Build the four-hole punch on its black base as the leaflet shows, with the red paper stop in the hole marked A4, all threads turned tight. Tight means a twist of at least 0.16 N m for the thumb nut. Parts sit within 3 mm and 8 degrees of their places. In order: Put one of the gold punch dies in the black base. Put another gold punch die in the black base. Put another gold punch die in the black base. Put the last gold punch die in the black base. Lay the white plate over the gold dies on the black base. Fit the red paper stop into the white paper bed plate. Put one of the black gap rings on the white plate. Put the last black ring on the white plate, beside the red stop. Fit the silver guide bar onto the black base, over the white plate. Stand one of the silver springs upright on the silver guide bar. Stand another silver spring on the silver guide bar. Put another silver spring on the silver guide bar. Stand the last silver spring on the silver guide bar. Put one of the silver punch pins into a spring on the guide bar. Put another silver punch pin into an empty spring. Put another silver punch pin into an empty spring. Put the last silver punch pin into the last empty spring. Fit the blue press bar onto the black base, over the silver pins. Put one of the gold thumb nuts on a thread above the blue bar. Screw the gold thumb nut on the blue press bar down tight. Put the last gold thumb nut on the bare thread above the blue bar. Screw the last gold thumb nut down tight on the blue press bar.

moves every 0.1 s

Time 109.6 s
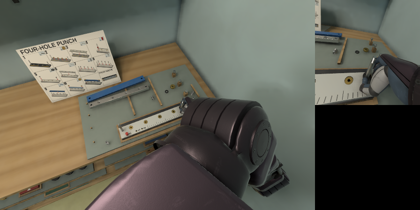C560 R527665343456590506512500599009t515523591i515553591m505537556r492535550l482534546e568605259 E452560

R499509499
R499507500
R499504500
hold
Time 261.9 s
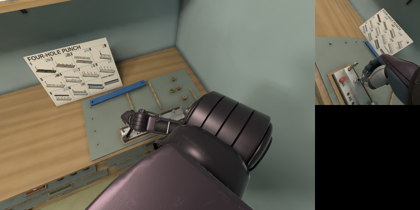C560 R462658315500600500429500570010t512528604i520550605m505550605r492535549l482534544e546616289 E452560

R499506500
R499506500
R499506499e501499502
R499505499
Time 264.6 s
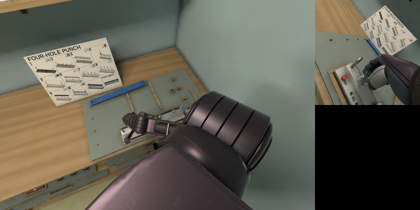C560 R462664316500600500429500570015t512525604i520552605m505552605r492535549l482534544e546616288 E452560

R492490514500502500500t500480500i500521500m500522500r500499502
R486491529500504500500t500480500i500521500m500521500r500498503l501498503
R480493542501506499500r500498503
R477496548501508499500l500498503
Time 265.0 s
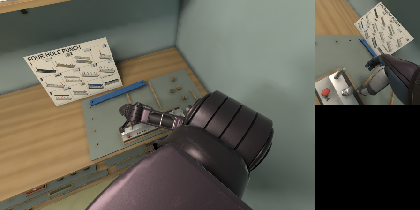C560 R458661326500600500432500574055t512505605i520574606m505573606r492533552l483532547e540617294 E452560

R476497550501509499500r500500502
R477497550501509499500l500500501
R477496549501508499500l500501501
R477496549501508499500r500500501
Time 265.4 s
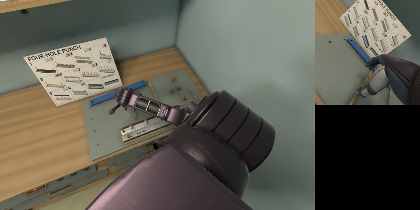C560 R448660348502600501442500582059t512503604i520575605m505575605r492533554l482532549e525616302 E452560

R477497550501508499500
R477497549501509500500r500501501l500500501
R478497549501509500500
R479497545501508499500
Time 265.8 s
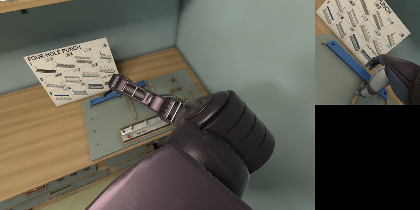C560 R439659367503600501452501588059t512503604i520575605m505575605r492534555l482532550e509611310 E452560

R481497541502507499500
R486497530502505499500
R491498519
R496498509501501500500
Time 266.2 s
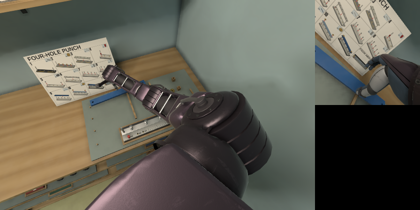C560 R434658378504600502458500591059t512503604i520575605m505575605r492534555l482532550e496603315 E452560

hold
hold
hold
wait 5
R501501498
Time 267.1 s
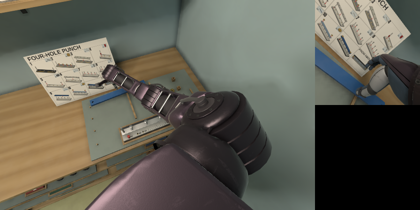C560 R434658379504600502458500591059t512503604i520575605m505575605r492534555l482532550e495602316 E452560

R500507498e502508502
R500516499e502516502
R500525499e500522502
R500527500e499523500
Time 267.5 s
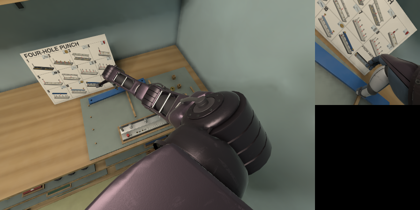C560 R434659379504600502458500591059t512503604i520575605m505575605r492534555l482532550e495601316 E452560

R500527499e499524500
R500523499e500524500
R500518498e502524500
R500510499e503518501
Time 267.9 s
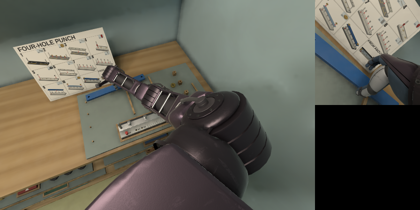C560 R434659379504600502458500591059t512503604i520575605m505575605r492534555l482532550e495601316 E452560

hold
R500499499
hold
hold
hold
